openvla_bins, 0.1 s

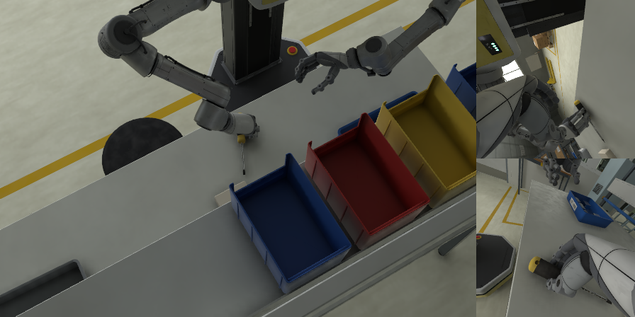R 10 -98 2062, -6 21 97, 100 0 7, 26, tips 15 29 134, 25 71 135, 6 71 135, -11 69 132. L 220 -234 1981, -67 74 8, 62 62 -49, 52, tips 13 -17 134, 25 -85 135, 6 -85 135, -11 -86 131. Camera 1878, -1 -39 -92

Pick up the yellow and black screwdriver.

128 128 128 128 128 128 28 128 124 130 128 130 129 128 129 128 128 128 128 128 128 128 129 127 127 129 128 128 128 128 128 128 128 128 128 128 128 128
